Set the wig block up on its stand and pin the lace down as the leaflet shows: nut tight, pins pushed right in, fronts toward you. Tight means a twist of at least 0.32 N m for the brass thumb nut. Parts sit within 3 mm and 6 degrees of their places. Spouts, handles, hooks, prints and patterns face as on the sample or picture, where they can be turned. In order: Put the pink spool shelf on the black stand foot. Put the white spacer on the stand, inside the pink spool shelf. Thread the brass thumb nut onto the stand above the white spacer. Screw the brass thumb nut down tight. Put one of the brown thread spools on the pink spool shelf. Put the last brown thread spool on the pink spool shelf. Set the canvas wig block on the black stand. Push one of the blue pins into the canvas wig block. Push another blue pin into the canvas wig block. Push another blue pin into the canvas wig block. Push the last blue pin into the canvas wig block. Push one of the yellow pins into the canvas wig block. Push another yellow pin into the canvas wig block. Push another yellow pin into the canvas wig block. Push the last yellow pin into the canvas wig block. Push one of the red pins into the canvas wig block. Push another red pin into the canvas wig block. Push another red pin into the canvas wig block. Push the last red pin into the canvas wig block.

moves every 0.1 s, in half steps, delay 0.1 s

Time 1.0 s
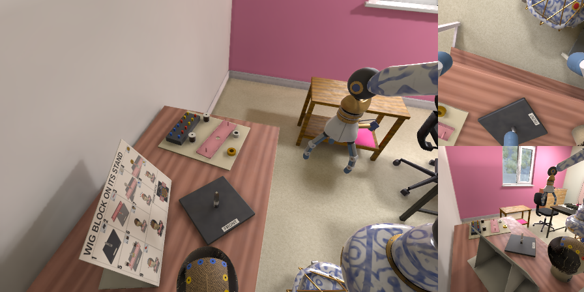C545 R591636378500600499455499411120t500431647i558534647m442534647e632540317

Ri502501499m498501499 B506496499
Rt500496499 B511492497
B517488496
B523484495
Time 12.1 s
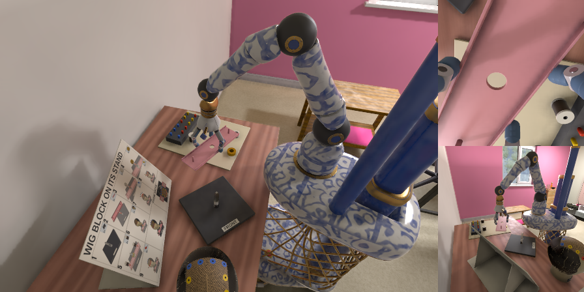C545 R496672424500600500426500567089t500438646i541526646m460525646e551555402

R513482393498516501500i496489499
R514488395499514498500
R513494393499514498500e519494454
R513498393498514501500
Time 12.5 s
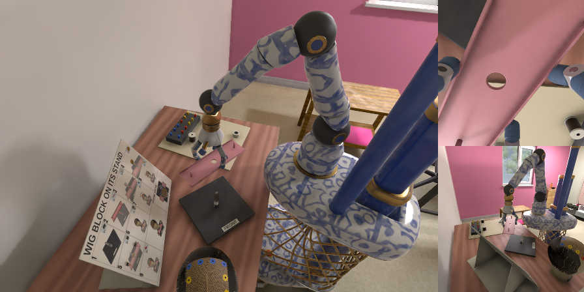C545 R499669398500600501435500576089t500437646i541525646m460525647e559551390

R511502394498514501500i497489499
R508506405498514501500
R505508421497512499500
R503508443497508499500
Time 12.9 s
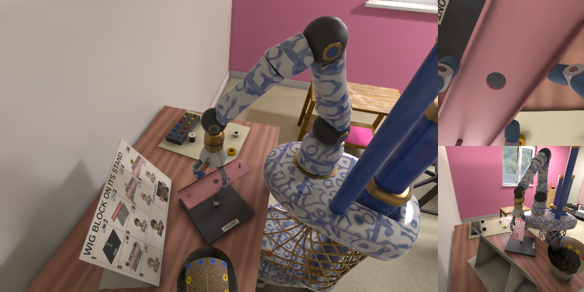C545 R501670379500600500442500582089t500437646i541525646m460525647e561551384

R503512470500504500500
R502510487i488492498m510493498
hold
R500500500498500501500
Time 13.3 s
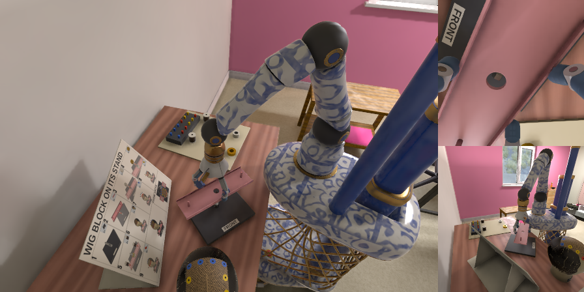C545 R502672373501600501445500583089t500438646i541526646m461526646e560553380

Rt500515501i492491499m508490499
hold
R501502502
R504510505503500501500
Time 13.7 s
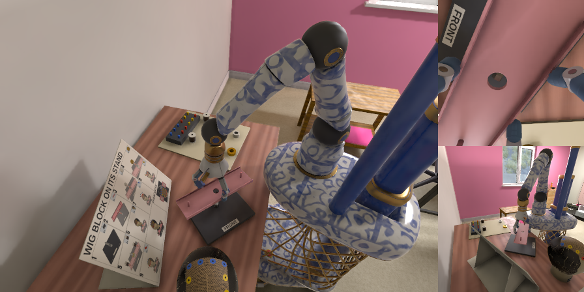C545 R502672373500600500445500583087t500438646i539526646m462526646e560553380

R504518505
R503524501i493489498m507489498
R501532502
R500544500
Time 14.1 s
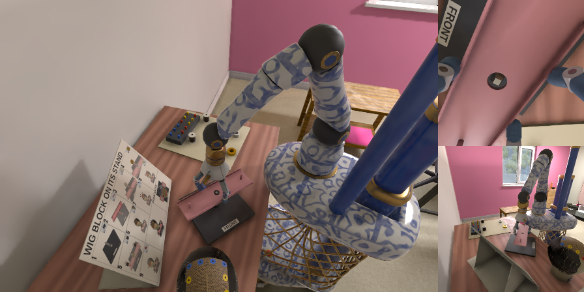C545 R502678373500600501445499583087t500438646i539526646m462526646e557555379

R500552500
R500556500
R500556500i494490499m506489499
R500554500
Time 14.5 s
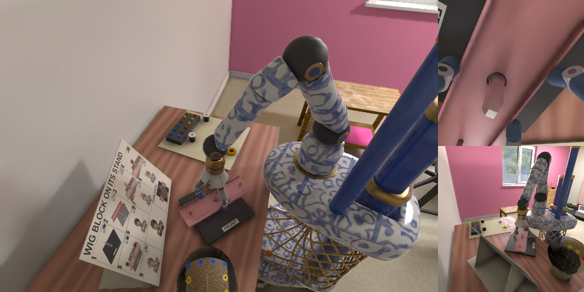C545 R502689373500600501445499583087t500438646i539525646m462526646e551559377

R503544501
R503528501
R500514500
hold
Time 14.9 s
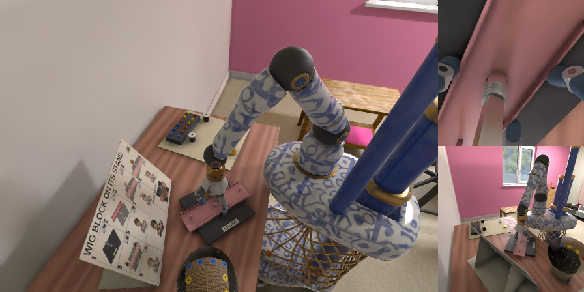C545 R503697374500600501445499583087t500438646i539526646m462526647e544564375

R500500500
Ri495489499m506489498
hold
Rt500508501i497495500m503495500
Rt500501500i499500500m500500501
Rt500499500i500501500m499501500
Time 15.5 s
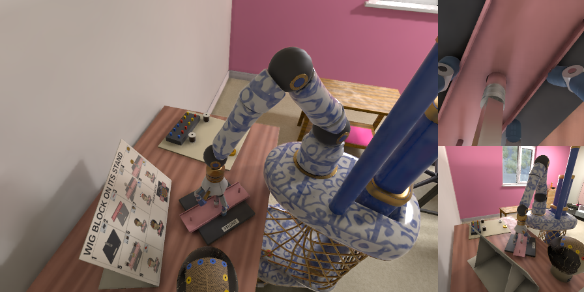C545 R502698373500600501445499583089t500437646i539526647m461526647e544564376

Rt500499500i501501500m498501500
Rt500498500i502501500
Rt500498500i503501500m497501500
Rt500494500i513505500m488505500
Rt500491500i517507500m483507500
Rt500495500i515506500m485506500
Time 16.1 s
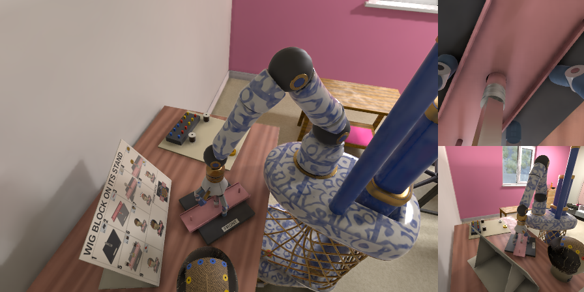C545 R502698373500600501445499583097t500433646i543528647m457528647e544564375

Rt500500501
R500494500t500504500
R500484500t500505500i501500500
R500478500
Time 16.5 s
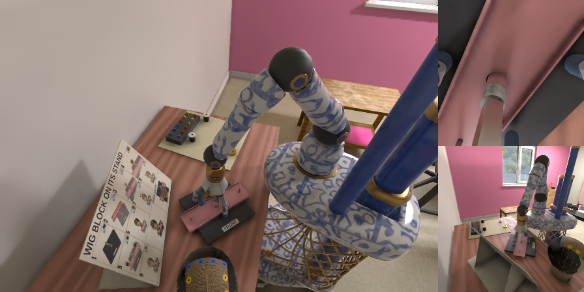C545 R502697373500600501445499583120t500429647i558534647m443534647e544564376

R500474500
R503480501
hold
R500498500
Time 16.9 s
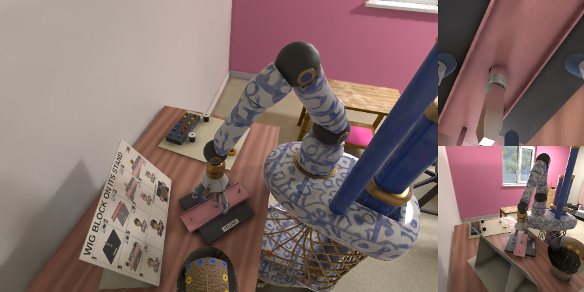C545 R503692373500600501445499583118t500432646i558534647m443534647e547561376

hold
hold
R500490500t500505500i496497500m503497500
R500478500t500511500i491494500m508494500
R500460500t500511500i490494500m509494500
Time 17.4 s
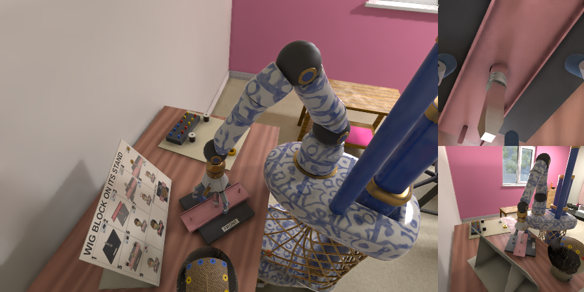C545 R503691373500600501445499583114t500435646i556533647m444533647e549560376

R500448500t500508500i490494500m509494500
R502454506t500505500i490494500m510495500
R504466513t500504500i490494500m510494500
R510486532t500505500i490494500m510494500
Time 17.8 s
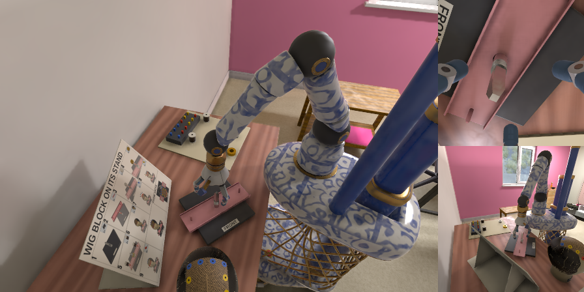C545 R503681374499600501445499583088t500445646i544525647m455526647e555555379

R517498555t500507500i490494500m510494500
R524506578t500508500i489494500m511494500
R529508594t500512500i495497500m509495500
R531508601t500512500i495497500m505497500
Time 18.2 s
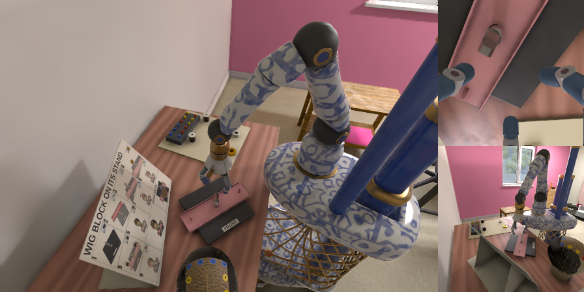C545 R506681385499600501445499583068t500452646i534519647m465520647e556553384

R530506604t500512500i497498500m503498500
R530506604t500501500i494497499m505497499
R530504604t500504499i490495497m509495497
R530502604t500501500i499499500m501499500
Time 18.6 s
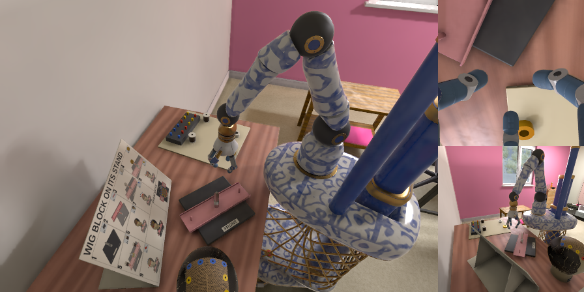C545 R513682408499600500445499583051t500465647i528516647m471516647e557552395

R528500604499502498500t500506499i497498499m503498499
R524500606t500502500i505502501m496503501
R524504606
R524510606
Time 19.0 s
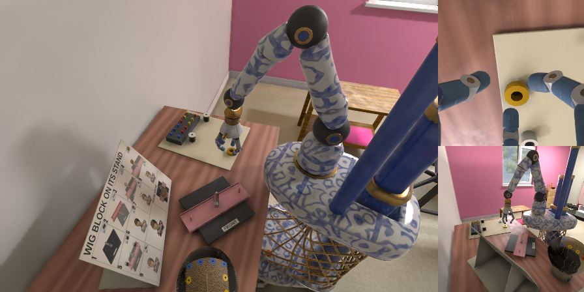C545 R519683434500600499445501584044t500468646i525514646m475515646e557553410

R524516606e484520551
R525520601
R526522597
R524522585
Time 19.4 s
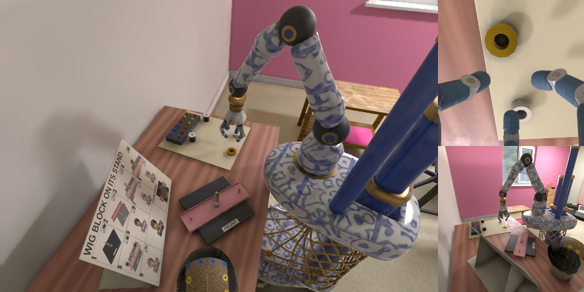C545 R524686454500600499445501584048t500468646i528516646m473516646e554556419

R519520569
R511518543
R506514521
R502508508
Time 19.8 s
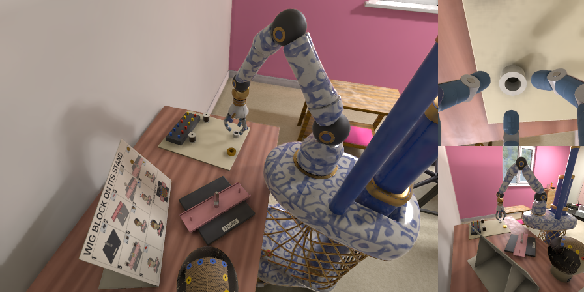C545 R528691469500600499445501584048t500468646i528516646m472516646e553561429

hold
R499500498500500500500
hold
hold
hold
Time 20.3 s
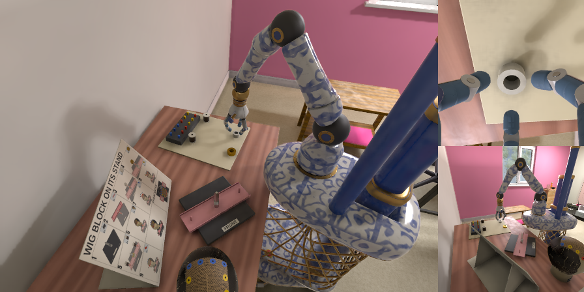C545 R528692470500600500445500584048t500468646i528516646m472516646e553562430

R500506500
R498512501
R498522501
R500528500
R500524500
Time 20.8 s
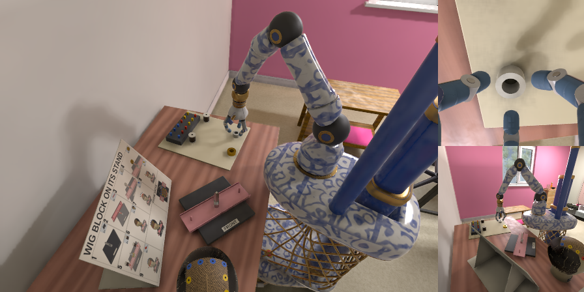C545 R528694470500600500445500584048t500468646i528516646m472516646e551563432

R500516500
R500508500
R500502500
hold
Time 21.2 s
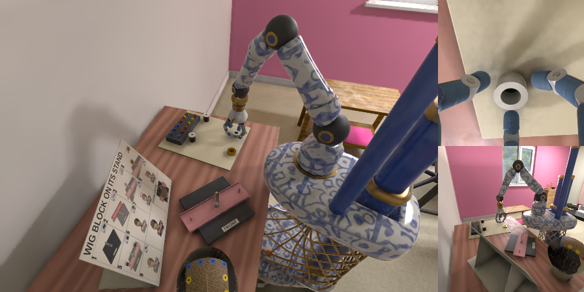C545 R528698470500600500445500584048t500468646i528516646m472516646e550566434

hold
Rt500504500i496498500m504497500
Rt500510500i491495500m509494500
Rt500511500i490495500m510494500
Rt500501500i498499500m502499500
Rt500504498i493496497m507496497
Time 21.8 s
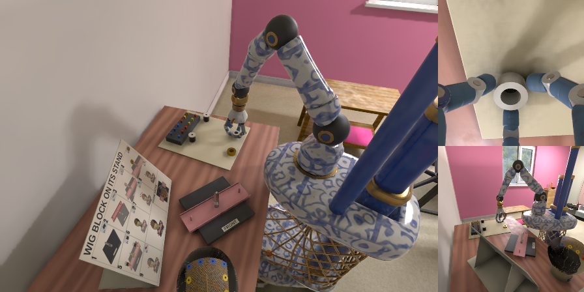C545 R528698470500600500445500584031t500477646i521512646m480512647e550566434

Rt500509496i488493494m512493494
Rt500513495i484491492m516491492
Rt500511496
R500490500
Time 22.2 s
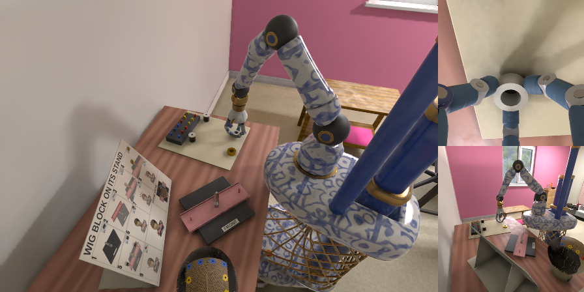C545 R528698470500600500445500584028t500478645i519510645m481511646e550566434

R501482497i486493494
R498478488500496500500
R495478476500492500500
R489474457500488500500
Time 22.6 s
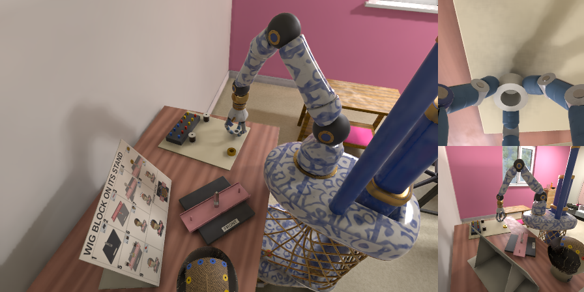C545 R527695468500600500444500583028t500478645i519510645m481511646e552563430

R485474438500482500500
R480468422500476500500
R478464415499474498500
R478462408499472498500
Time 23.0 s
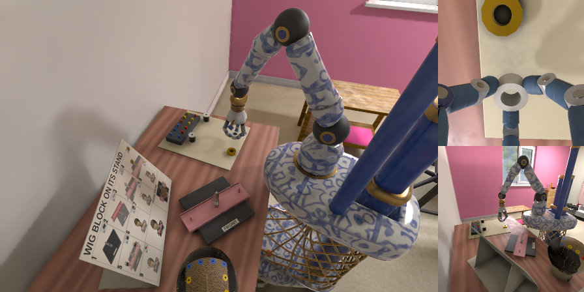C545 R524688454500600500432500573028t500478645i519510645m481511646e555556419

R479460406498470501500
R481460410498470501500
R480458408497472499500
R479460406499472498500
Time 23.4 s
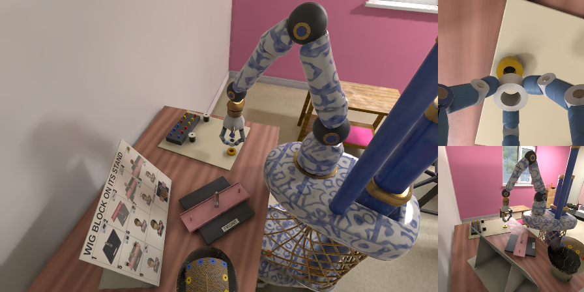C545 R520679433500600500417500556028t500478645i519510645m481511646e562550408

R477464406500472500500
R477470406498472501500
R477474405498470501500
R477480405498470501500
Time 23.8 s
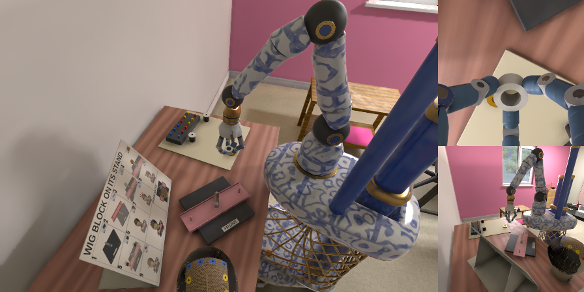C545 R515673415500600500408500540028t500478645i519510645m481511646e566548401

R476484403498472501500
R474490401497472499500
R476494401499472498500
R475498405500472500500
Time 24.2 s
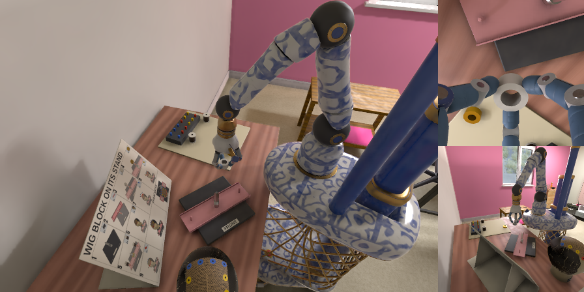C545 R510669391501600500401501516028t500478645i519510645m481511646e566548394

R477500411498474501500
R479502425498478501500
R484504442498484501500i485494493
R489508466498490501500
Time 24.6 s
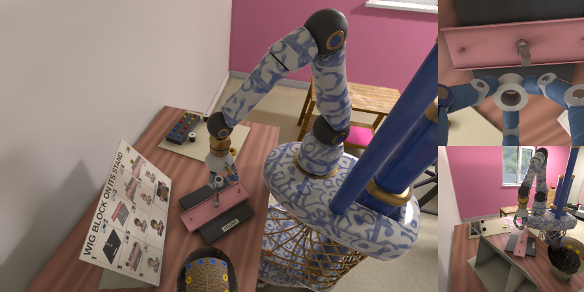C545 R506669374501600501400501499028t500478645i519510645m481511646e562550390

R495510485
R499506496
hold
R500500500
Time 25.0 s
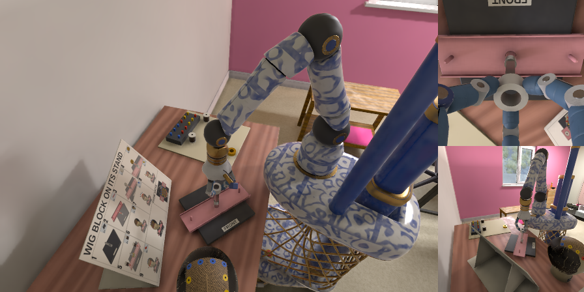C545 R504671369501600500400501495028t500478645i519511645m481511646e559551388

hold
hold
R503506501
R504516501500498500500
R502522499
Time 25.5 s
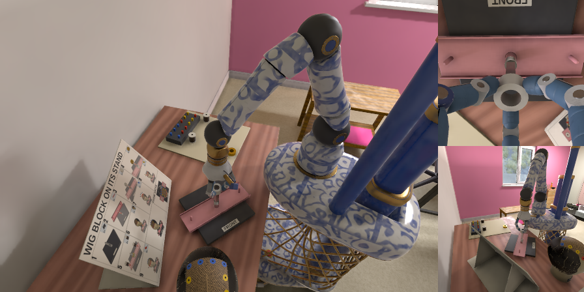C545 R504672369501600500400501495028t500478645i519511645m481511646e559551388

R502526499500500500500
R502536499
R500548500
R500554500
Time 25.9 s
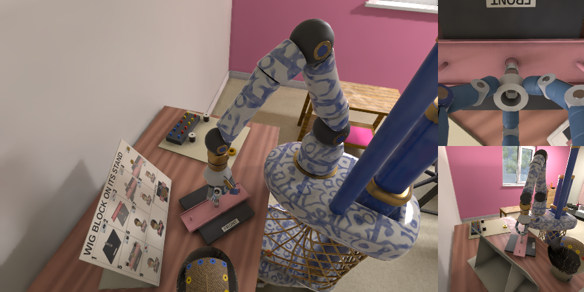C545 R505681369501600500400501495028t500478645i519511645m481511646e553555386

R500556500
R500554500
R500548500
R500534500
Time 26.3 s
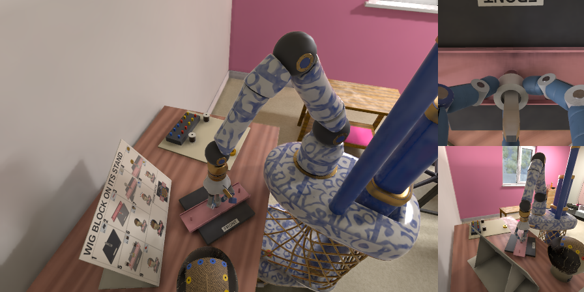C545 R505693369501600500400501495028t500478645i519511645m481511646e545561384

R500522500
R500510500
hold
Ri486493493m516493492
